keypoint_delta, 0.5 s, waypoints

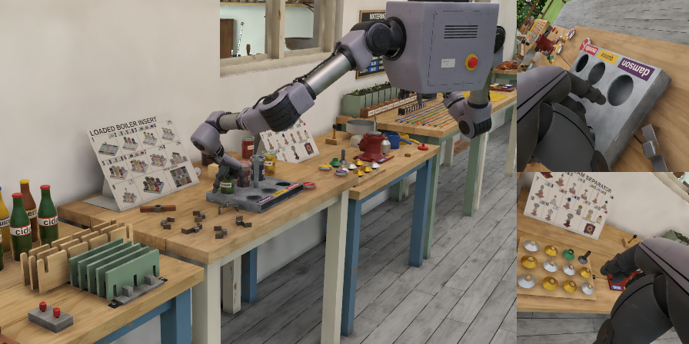R 622 392 2464, -3 100 6, -44 -6 90, 96, tips 15 -12 123, 26 105 124, 5 106 125, -16 106 122, -40 102 103. L -91 622 1982, -10 98 19, -77 5 -64, 66, tips 15 8 124, 26 -103 125, 5 -43 74, -11 -40 66, -27 -38 59. Base. Camera 709, 0 28 96, 100 -2 0

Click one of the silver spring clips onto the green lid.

R500500499t500500500 L502517474520497529474499490t500478501i498519501m500500500r500500500l500500499 B500500500
